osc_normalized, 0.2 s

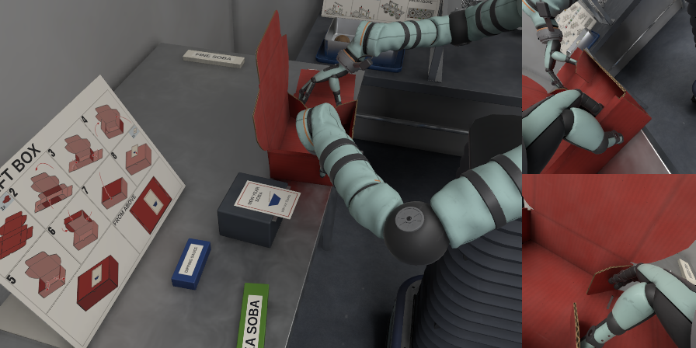R 529 -151 853, -2 38 -92, 100 6 0, 81, tips 12 -9 104, 17 88 105, 3 88 105. L 476 71 840, 1 4 -100, -7 100 4, 3, tips 12 -29 104, 17 -44 105, 1 -44 104. Base. Camera 366 887 1556, 22 -71 -67, -96 -29 -1

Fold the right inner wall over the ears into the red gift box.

[0.041, 0.095, -0.004, 0.000, 0.000, 0.000, -1.00, 0.000, 0.000, 0.000, 0.000, 0.000, 0.000, 0.000, 0.000, 0.000, 0.000, 0.002, 0.000, 0.000, 0.000, 0.000, 1.00, 0.000, 0.000, 0.000, 0.000, 0.000, 0.000, 0.000, 0.000, 0.000, 0.000, 0.000, 0.000]
